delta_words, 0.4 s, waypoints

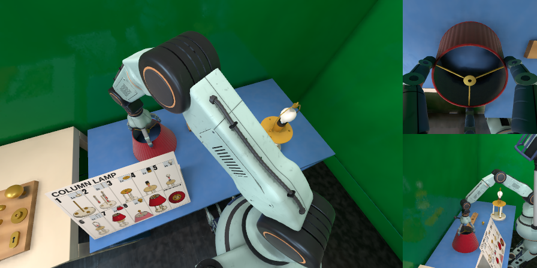R -256 643 377, 0 100 0, 99 0 -15, 137, tips 0 -77 148, 66 38 148, -66 38 148. Base. Head -18 61. Camera 793, 0 87 49, 100 0 0

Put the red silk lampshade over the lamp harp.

R right 55 up 71 away 1 cw 4 close 15t500509502i489494503m512494503 B500500500 E501500
